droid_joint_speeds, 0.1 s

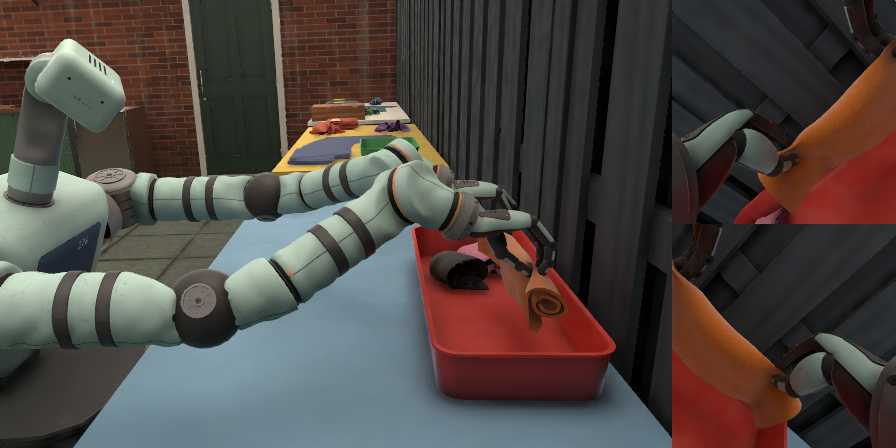R joints 102 19 -20 44 28 -68 49, 860 -84 149, 46 0 -89, 89 0 46, 2, tips 13 35 103, 18 51 104, 3 49 104. L joints 106 26 -42 44 43 -64 58, 859 81 149, 46 0 -89, -89 0 -46, 8, tips 13 -30 103, 18 -49 105, 4 -53 104. Torso joints 86. Base. Camera 635 -772 425, -5 96 -29, 100 4 -4

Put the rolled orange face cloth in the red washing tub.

[0.00, -0.07, -0.12, -0.26, -0.19, 0.41, -0.02, 1.00, 0.000, 0.000, 0.000, 0.000, 0.000, 0.000, 0.000, 0.000, 0.000, -0.08, -0.05, -0.09, -0.17, -0.26, 0.39, 0.00, 1.00, 0.000, 0.000, 0.000, 0.000, 0.000, 0.000, 0.000, 0.000, 0.000, 0.000, 0.000, 0.000, 0.00]
